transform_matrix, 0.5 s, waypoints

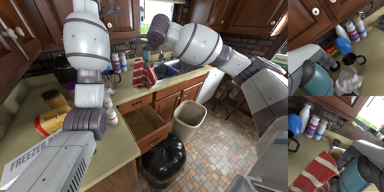R 731 -383 1192, 17 -4 -99, 89 -42 17, 0, tips 26 47 149, 29 77 152, 6 57 152. L 819 -145 1273, 0 0 -100, -100 0 0, 119, tips 21 13 152, 30 -130 154, 6 -130 154. Camera 201 -45 1429, 67 -41 -62, -52 -86 0
right matrix: 0.420 0.892 0.167 0.731 0.907 -0.420 -0.038 -0.383 0.036 0.168 -0.985 1.192; gripper: 0.000; thumb: 0.026 0.047 0.149; index: 0.029 0.077 0.152; middle: 0.006 0.057 0.152
left matrix: 0.000 -1.000 -0.001 0.819 -1.000 0.000 0.000 -0.145 0.000 0.001 -1.000 1.273; gripper: 0.119; thumb: 0.021 0.013 0.152; index: 0.030 -0.130 0.154; middle: 0.006 -0.130 0.154

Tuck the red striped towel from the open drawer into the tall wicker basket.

right matrix: 0.240 0.948 0.207 0.767 0.971 -0.235 -0.048 -0.406 0.003 0.213 -0.977 1.270; thumb: 0.024 0.055 0.146; index: 0.029 0.074 0.151; middle: 0.006 0.051 0.150
left matrix: 0.000 -1.000 -0.001 0.819 -1.000 0.000 0.000 -0.144 0.000 0.001 -1.000 1.273
